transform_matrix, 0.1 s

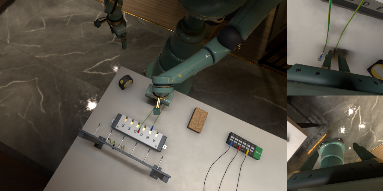R 390 -132 74, 0 0 -100, 0 -100 0, 110. L 401 260 42, -1 0 -100, 55 -84 0, 20. Base. Camera 610 431 802, -21 -29 -93, -85 53 3
right matrix: 1.000 0.000 -0.001 0.390 0.000 -1.000 0.000 -0.132 -0.001 0.000 -1.000 0.074; gripper: 0.110
left matrix: 0.836 0.548 -0.005 0.401 0.548 -0.836 -0.001 0.260 -0.005 -0.002 -1.000 0.042; gripper: 0.020
base: 0.000 0.000 0.000

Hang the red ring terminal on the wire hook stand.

left matrix: 0.841 0.541 -0.006 0.402 0.541 -0.841 0.000 0.260 -0.005 -0.003 -1.000 0.041
